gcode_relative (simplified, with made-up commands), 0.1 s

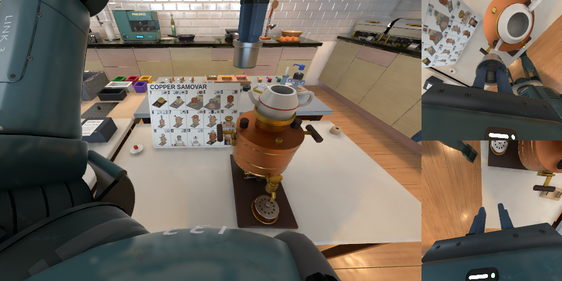R 420 -200 354, 0 0 -100, 69 72 0, 28. L 451 145 453, -1 0 -100, -57 -82 0, 23. Base. Head 29 43. Camera 102 40 508, 64 36 -68, 49 -87 0

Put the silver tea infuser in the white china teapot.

T2 G91 G1 X11.2 Y-20.9 Z-0.2 A0.4 B-0.2 C0.4 S25.1
